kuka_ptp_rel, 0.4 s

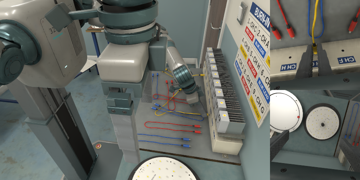R joints -22 132 31 121 -55 73 -135, 463 -331 474, 0 0 -100, 0 100 0, 128. L joints 58 30 -86 97 33 -73 75, 673 123 49, 48 0 -88, 1 100 0, 11. Torso joints 831. Base. Camera 521 -538 720, -22 75 -62, 97 21 -9

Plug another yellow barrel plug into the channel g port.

R: PTP_REL {A1 -0.28, A2 0.12, A3 0.04, A4 -0.28, A5 0.02, A6 -0.04, A7 -0.15}
L: PTP_REL {A1 0.53, A2 -0.70, A3 0.39, A4 -2.41, A5 1.37, A6 0.84, A7 -1.65}
L: GRIP(0.0)
